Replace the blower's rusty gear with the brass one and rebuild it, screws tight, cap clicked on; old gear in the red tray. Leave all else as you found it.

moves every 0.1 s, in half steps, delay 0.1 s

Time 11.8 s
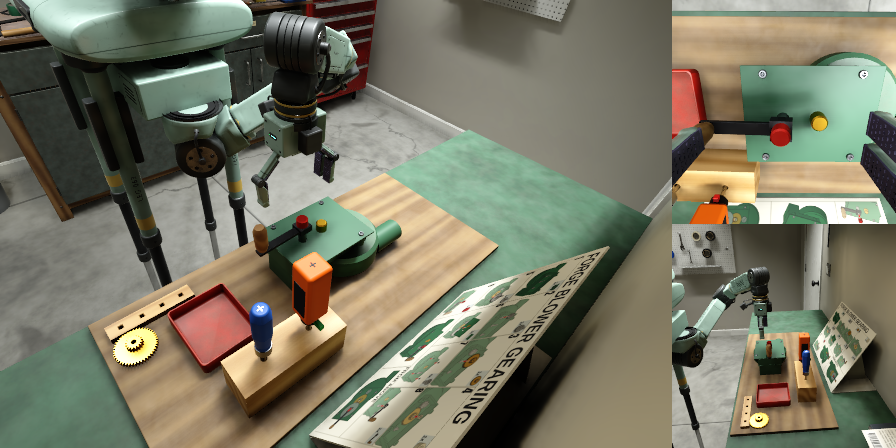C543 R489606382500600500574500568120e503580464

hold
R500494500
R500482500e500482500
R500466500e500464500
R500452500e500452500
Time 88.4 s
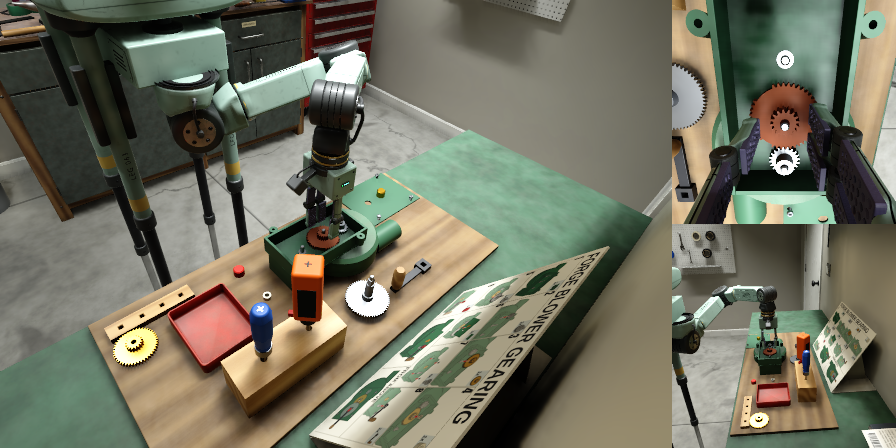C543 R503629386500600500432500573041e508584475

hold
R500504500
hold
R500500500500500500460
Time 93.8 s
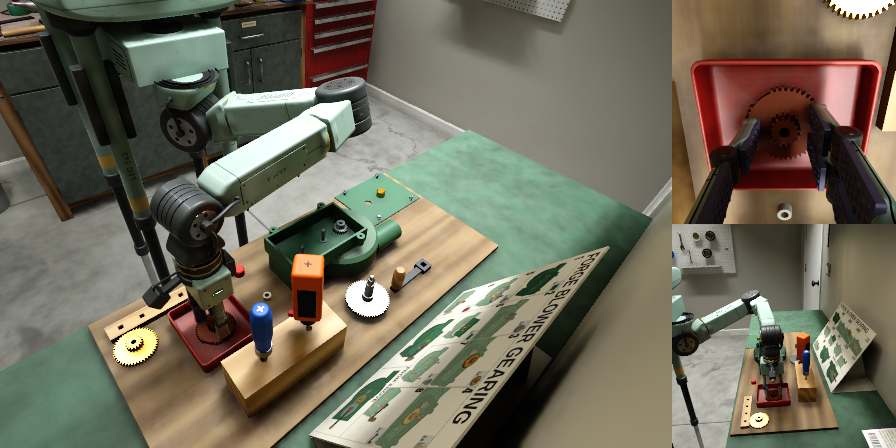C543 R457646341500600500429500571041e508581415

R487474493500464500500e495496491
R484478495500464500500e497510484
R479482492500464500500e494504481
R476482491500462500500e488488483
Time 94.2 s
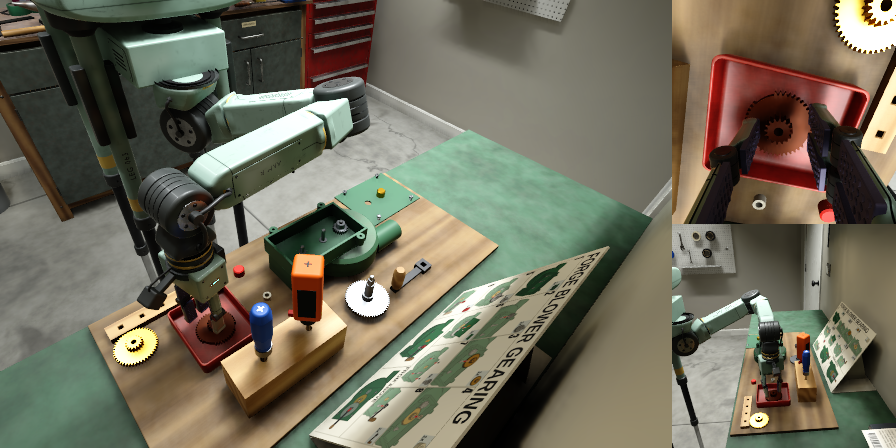C543 R454641339500600500413500550041e507580413

R476484491500462500500e486484483
R476486491500462500500e489496478
R474486489500462500500e494512475
R474488489500464500500
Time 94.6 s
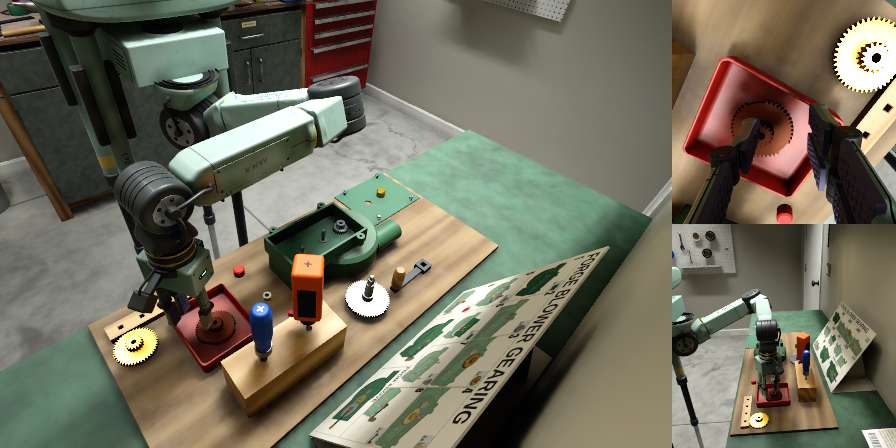C543 R449638337500600500403500523041e505579408

R476490489500464500500
R474490489500462500500
R472490490500462500500e488502476
R472492490500462500500e491516471
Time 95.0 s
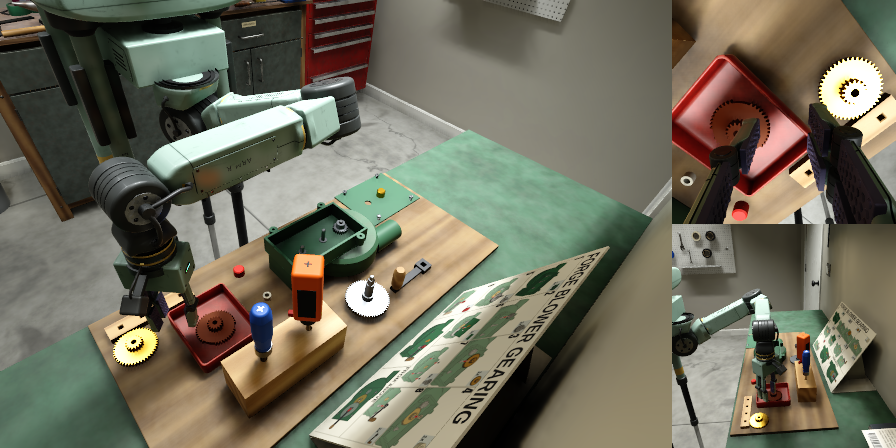C543 R443635335500600500400500496041e502578404

R474494489500462500500e488508474
R474492489500462500500
R472492490500462500500
R471492488500464500500e487500477
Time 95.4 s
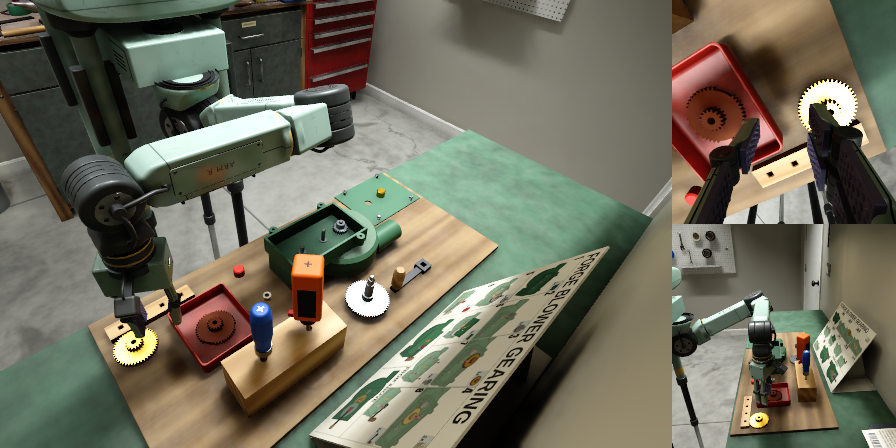C543 R438634333500600500404500472041e500578400

R473494487500464500500e489516472
R473496487500462500500e486506475
R474496489500462500500e484494482
R474496491500466500500
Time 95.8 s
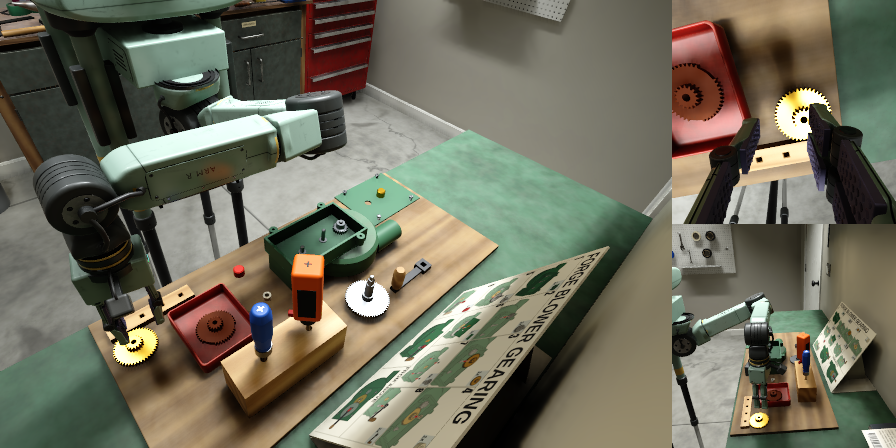C543 R433633330500600500415500447041e497578394

R479498492500474500500
R486498494498480501500
R493498498
hold
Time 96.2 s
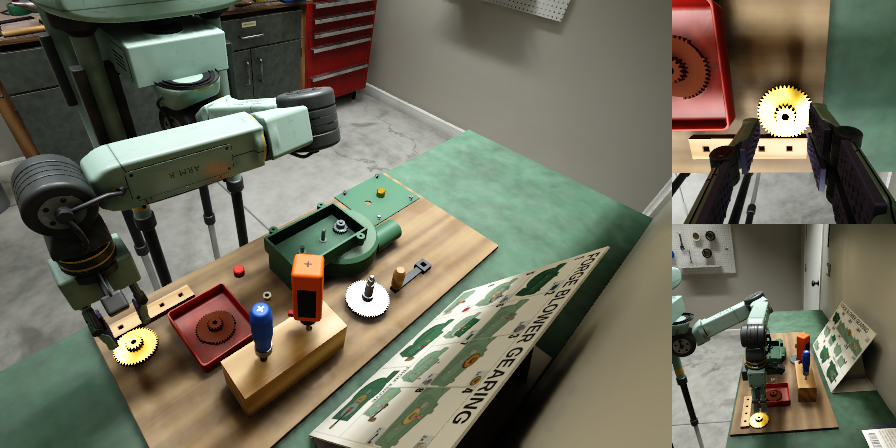C543 R429632329500600500427500432041e493576392

hold
hold
R494520506
R490540514
R491556511502500499500
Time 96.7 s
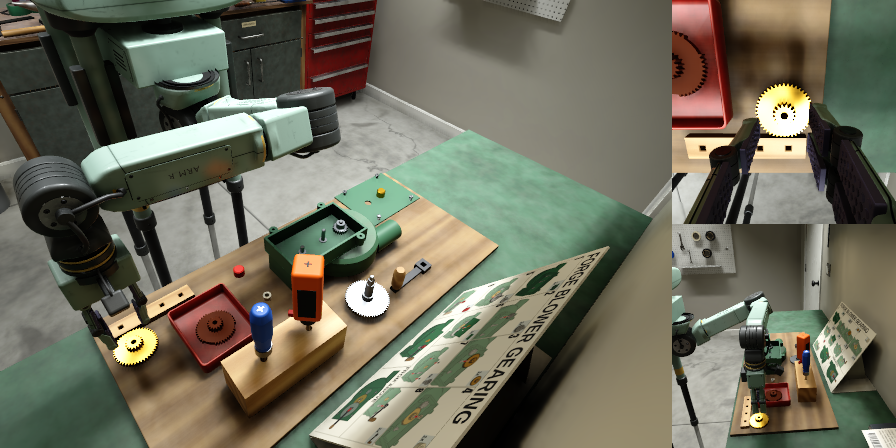C543 R428635330500600500426500432041e493576392

R497558505
R498550501
R500536500
R500518500
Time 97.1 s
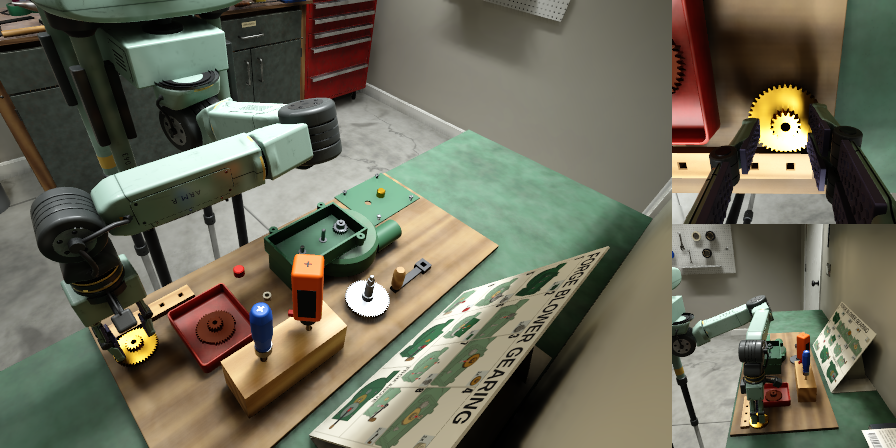C543 R427646331500600500426501432041e494581390

hold
hold
R500500500500500500460
hold
hold
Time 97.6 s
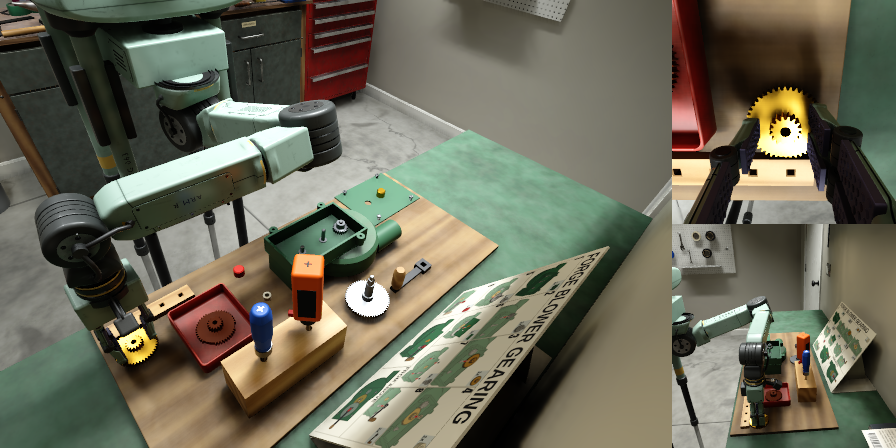C543 R427647331500600500426501432037e495582390

hold
hold
hold
hold
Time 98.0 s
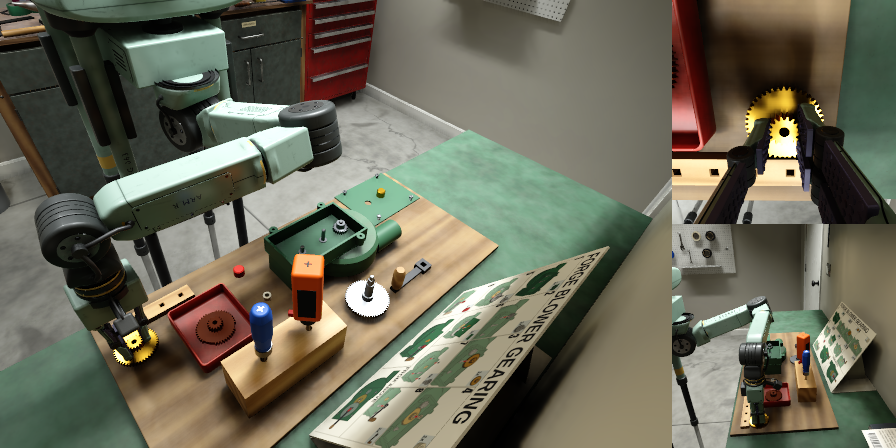C543 R427647331500600500426500432022e495582390

hold
hold
hold
hold
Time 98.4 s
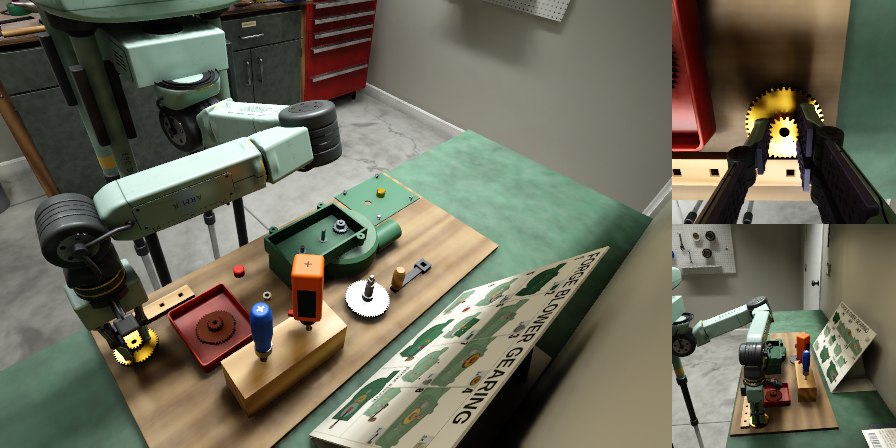C543 R427647331500600500426500432021e495582390

hold
R503478501500502500500
R508458504500508500500
R519444513500518500500
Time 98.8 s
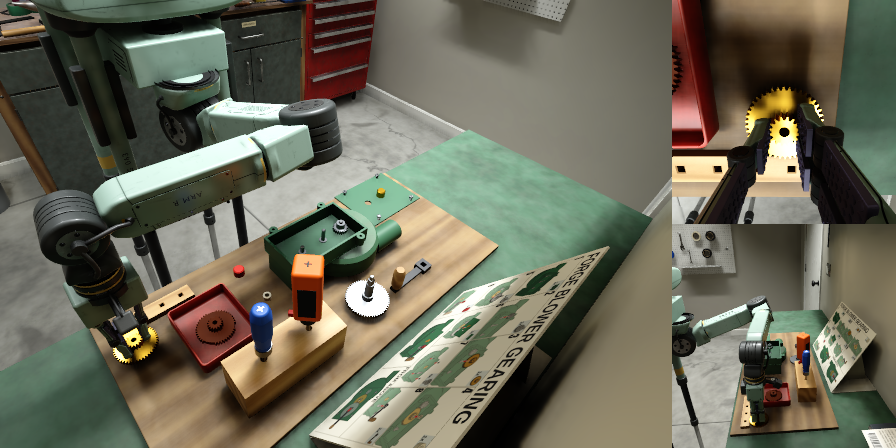C543 R427645331500600500426500433021e495581390

R530440522500528500500
R543440531500534500500
R549444537500536500500
R555452542500536500500
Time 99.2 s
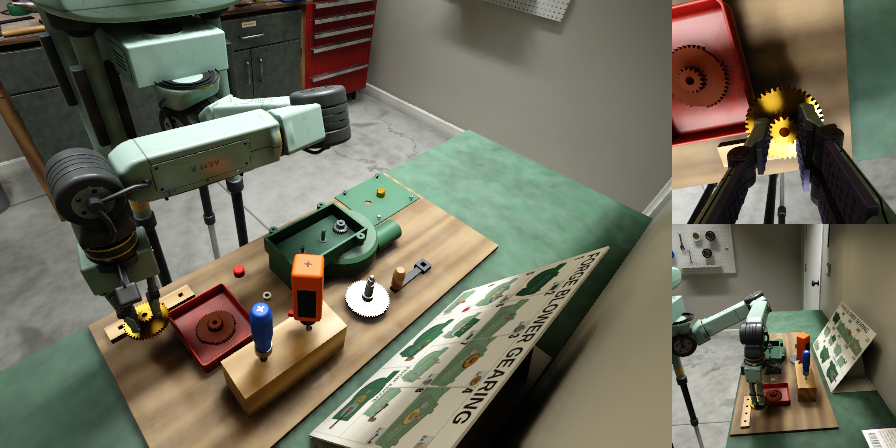C543 R434633336500600500413500450021e498577398

R560458544502538499500e536512556
R562466546502538499500
R564470545502538499500
R567474548502538499500
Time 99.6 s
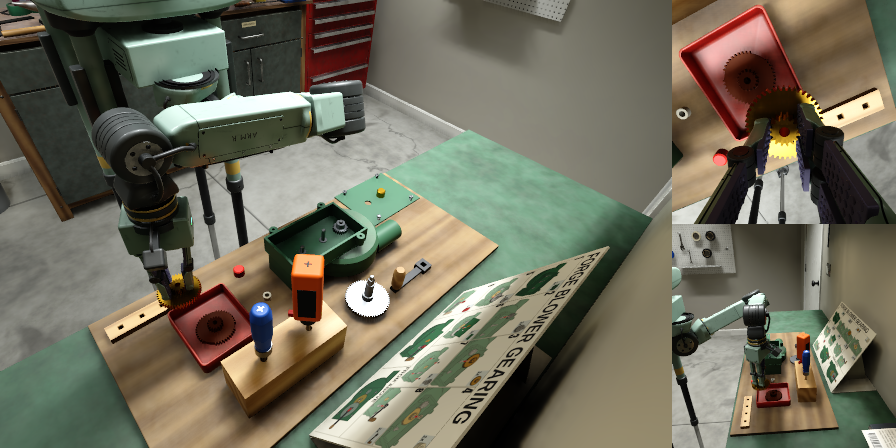C543 R447624345500600500403500475021e505579410

R567478548500536500500e524506572
R567482548500538500500e521496581
R567486548500538500500e516500579
R567490548502536499500e512496580
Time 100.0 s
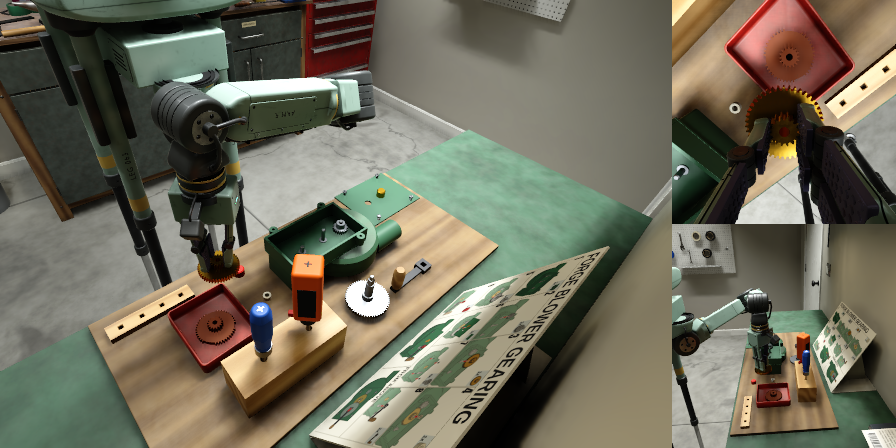C543 R463620357500600499400500506021e512581429

R570492550502536499500e509498583
R570494551502538499500e502490587
R568498550500538500500e498496582
R568500550500538500500e494496583
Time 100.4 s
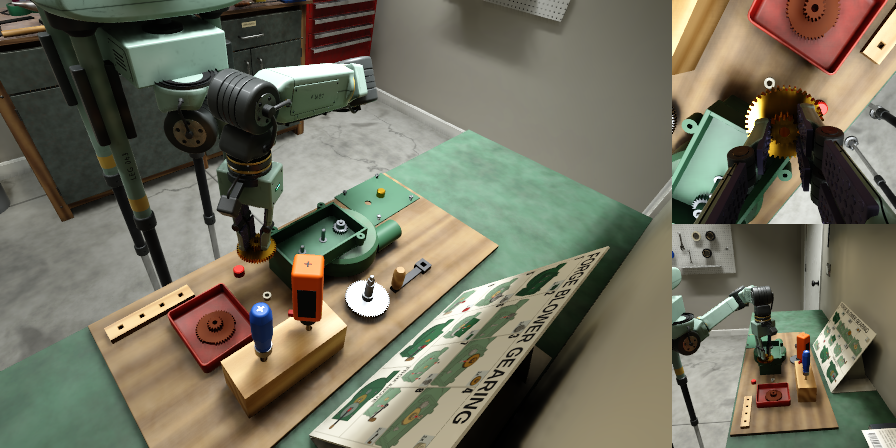C543 R477619367500600500405500533021e513580447

R568502550500538500500e494504575
R570504550501538497500e488496577
R567506548499536498500e487502567
R565510547500534500500e483498566
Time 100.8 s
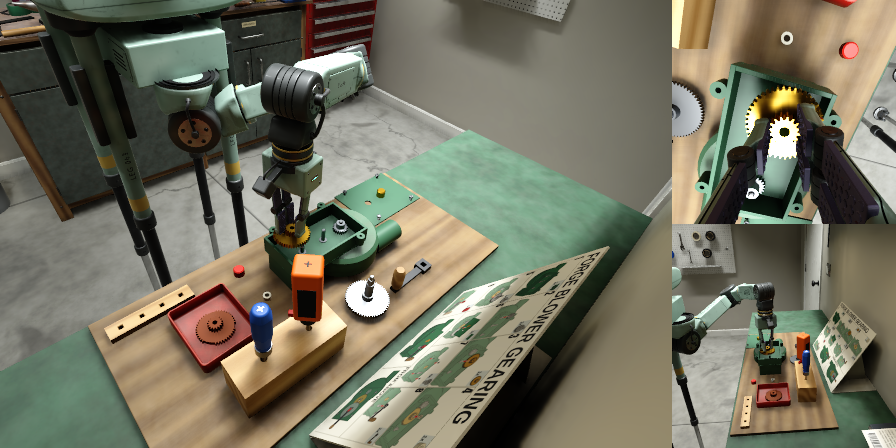C543 R491620378500600500418500557021e511581463

R562512546500534500500e485504559
R549512535501528497500e492512540
R533510525501520497500e497516524
R518506511500510500500
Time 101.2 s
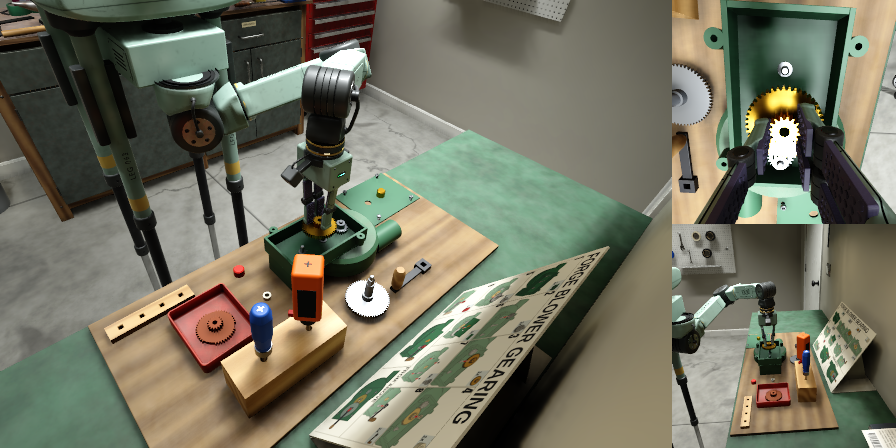C543 R502623386500600500431500572021e509583473

hold
R500500500
hold
hold
R500502500e496492501
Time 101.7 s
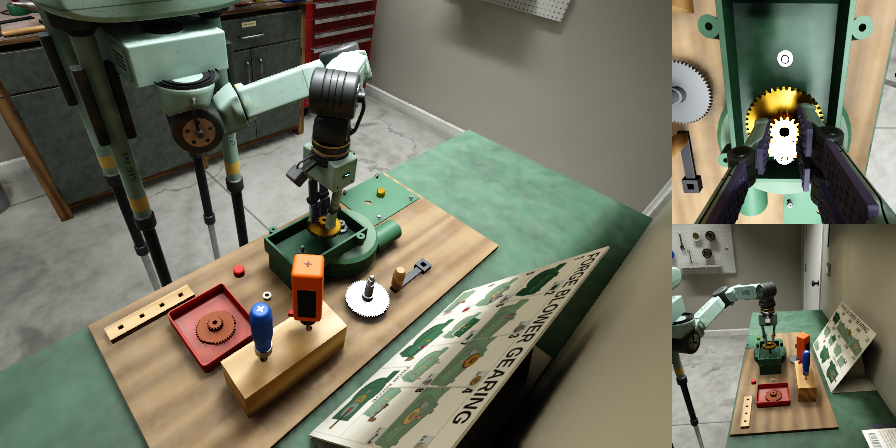C543 R503624386500600500432500573021e509584474

R500508500e493486504
R498514501e492482507
R498516501e492484509
R500520500
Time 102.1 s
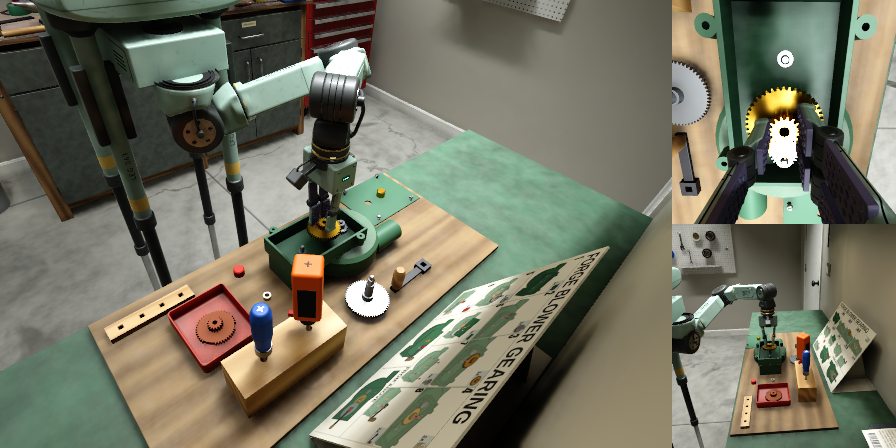C543 R503626386500600500432500573021e507581475

R500524500
R500526500
R500524500
R500512500
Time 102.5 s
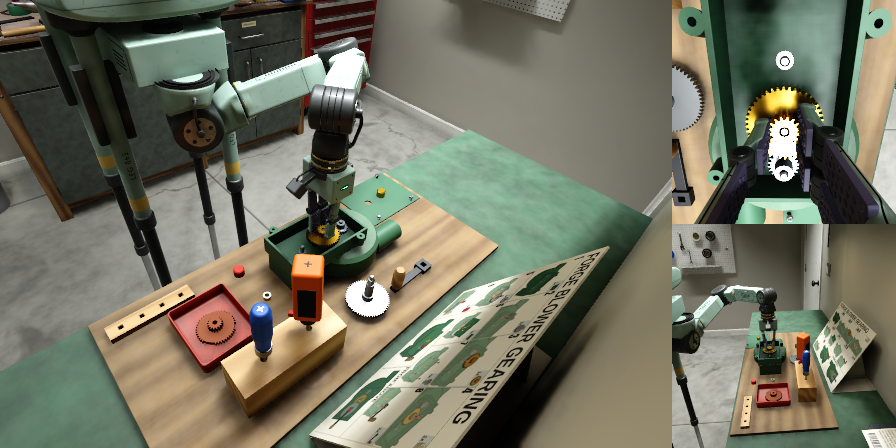C543 R503631386500600500432500573021e508583476

hold
hold
R500502500502500499519
hold
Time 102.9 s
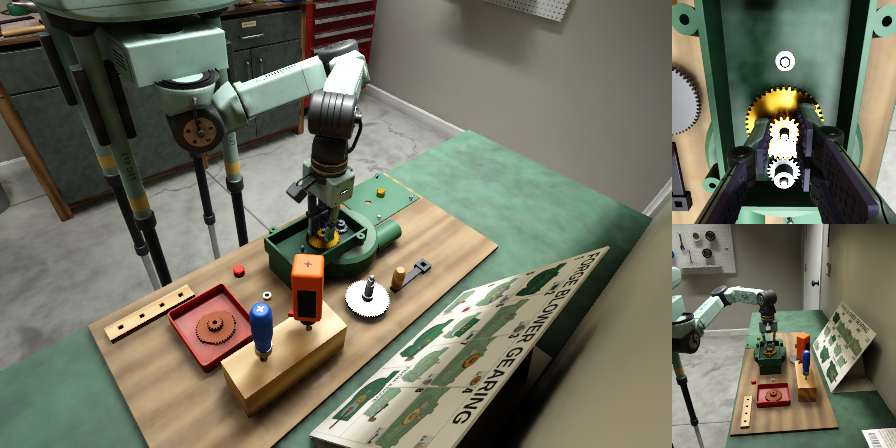C543 R503632386500600500432500573022e508583475

R500502500
hold
hold
hold
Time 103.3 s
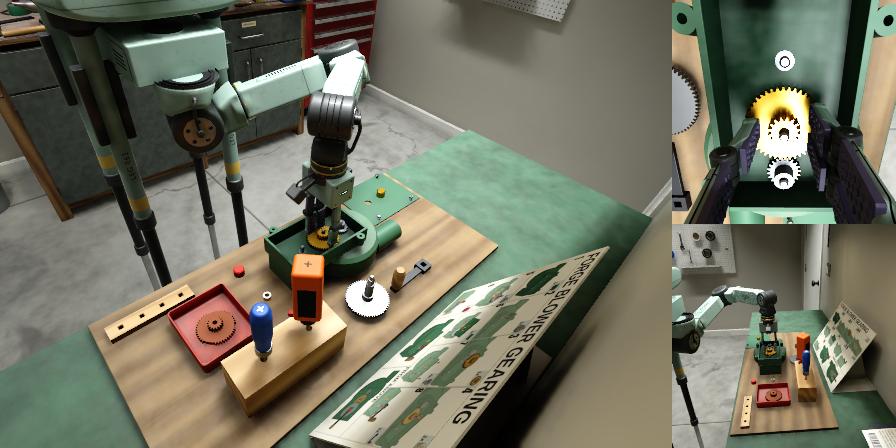C543 R503632386500600500432500573040e508583475

R500490500
R500470500
R492458496500500500492
R480460489
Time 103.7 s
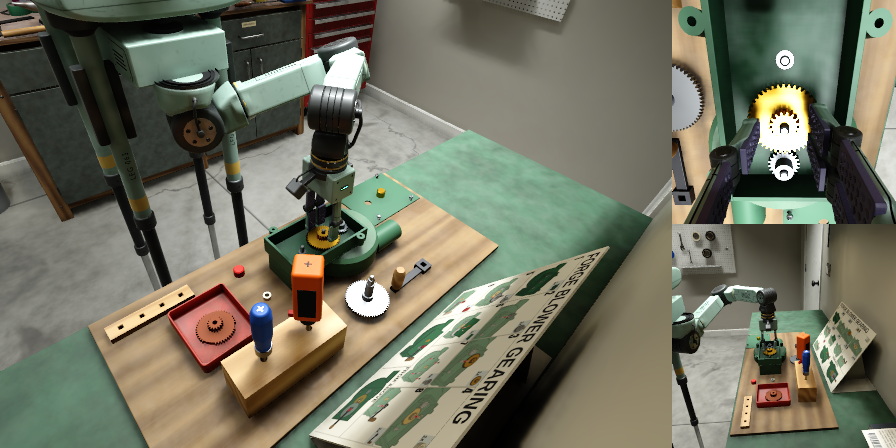C543 R502627386500600500432500573040e507581475

R462464478
R446462467
R431462454
R426466445
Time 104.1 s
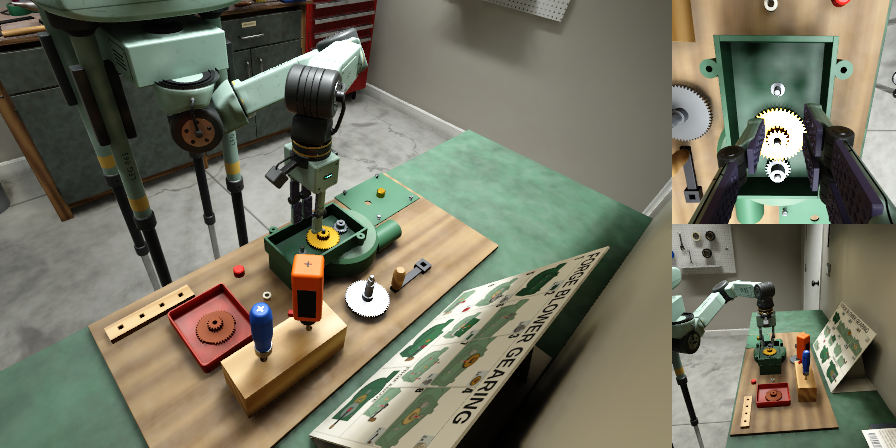C543 R494620381501600501432500573032e507576470

R431480440e506478425
R441498439e516506417
R457522442e517518428
R473544448
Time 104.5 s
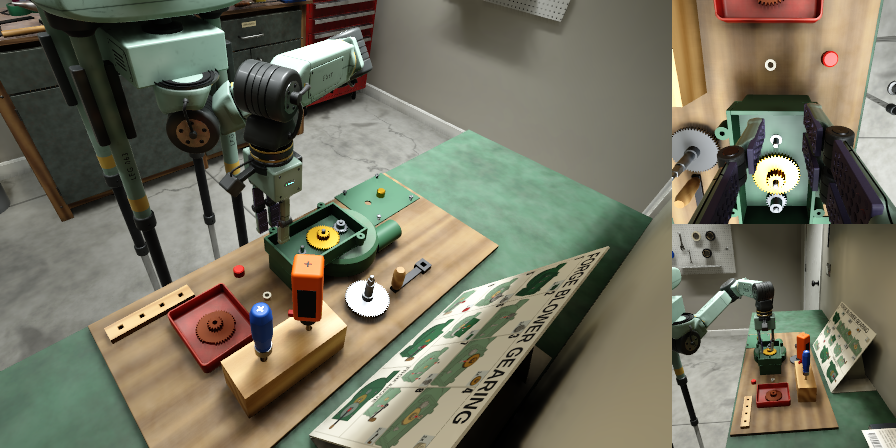C543 R480617368500600501432500573032e509572454

R485564459
R495580470
R500580481
R501562491
